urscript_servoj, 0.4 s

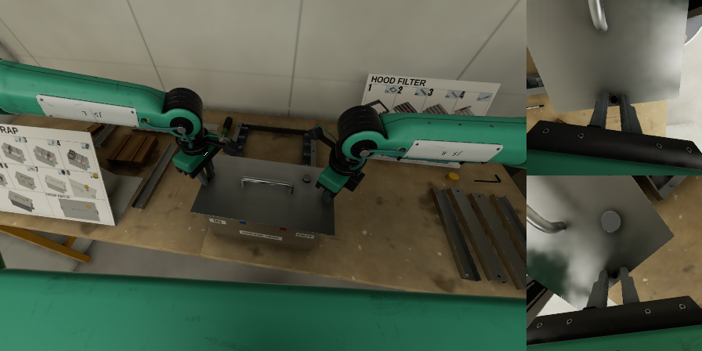R joints 87 45 -92 131 -94 89 -143, 414 -150 180, 0 0 -100, 76 -65 0, 19. L joints 107 44 -114 126 -87 73 143, 452 173 179, 0 0 -100, -90 43 0, 18. Torso joints 714. Base. Head 3 53. Camera 129 4 635, 59 3 -80, 5 -100 0
servoj([1.5252, 0.7834, -1.5987, 2.2937, -1.6400, 1.5465, -2.4948]) # right
rq_move(211) # right
servoj([1.8761, 0.7737, -1.9976, 2.1977, -1.5119, 1.2719, 2.4988]) # left
rq_move(212) # left
set_torso([0.714])
set_base([0.000, 0.000, 0.0000])
set_head([0.0524, 0.9310])

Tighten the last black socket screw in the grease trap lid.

servoj([1.5328, 0.7828, -1.6090, 2.2914, -1.6379, 1.5400, -2.3112]) # right
rq_move(255) # right
servoj([1.8829, 0.7706, -2.0051, 2.1964, -1.5071, 1.2668, 2.3118]) # left
rq_move(254) # left
set_base([0.000, 0.000, 0.0001])
